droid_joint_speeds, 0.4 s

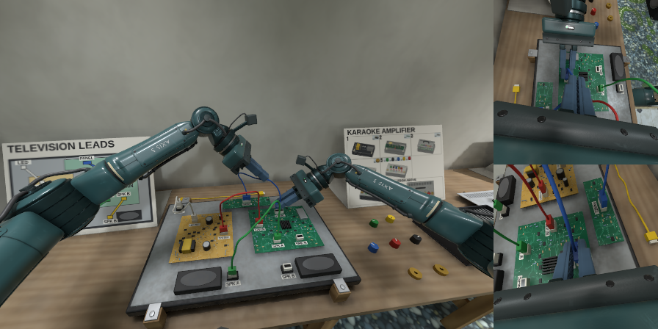R joints 59 53 -59 91 -62 70 -64, 492 -165 87, 0 78 -62, 100 -1 0, 9. L joints 83 12 -67 75 -72 73 -41, 489 -105 203, -14 -70 -70, -98 19 0, 1. Torso joints 309. Base. Camera 119 -11 462, 86 -11 -51, -13 -99 0

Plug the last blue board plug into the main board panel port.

[-0.03, -0.01, -0.01, 0.00, -0.01, -0.03, -0.02, 0.98, -0.03, 0.01, -0.01, 0.01, -0.01, -0.02, -0.01, 1.00, 0.000, 0.000, 0.000, 0.000]
